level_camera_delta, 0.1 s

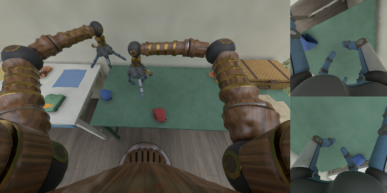R -56 589 525, 0 100 1, -96 0 -28, 29, tips 0 -25 179, 146 0 158, 0 24 179, -146 0 157. L -316 564 719, 0 100 0, -34 0 94, 36, tips 0 28 179, 146 0 157, 0 -28 179, -146 0 157. Base. Head 0 56. Camera 1553, 0 83 55, 100 0 0

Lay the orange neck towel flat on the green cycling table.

R500500500500500500501t500500500i500500500m500500500r500500500 L500501500500500500501t500500500i499500500m500500500r500500500 B499443499
